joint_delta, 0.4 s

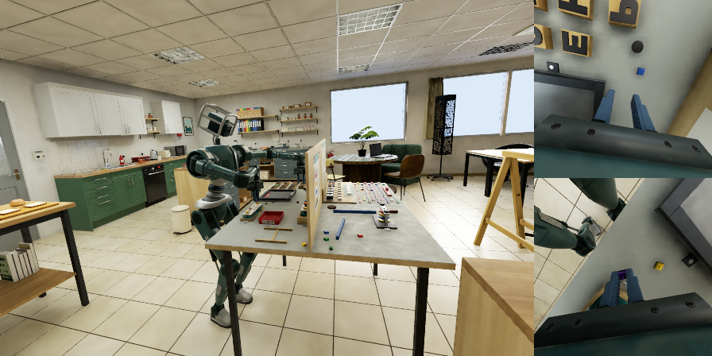R joints 74 2 -94 113 -107 93 137, 258 66 50, 0 0 -100, 43 90 0, 13. L joints 73 77 -77 87 -93 86 -72, 434 497 83, 0 0 -100, 99 14 0, 30. Torso joints 413. Base. Camera 1080 -1284 492, -47 87 -19, 88 46 -7

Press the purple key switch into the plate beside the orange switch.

R558646550587573516263496 L505435460340504457406500 B500500500
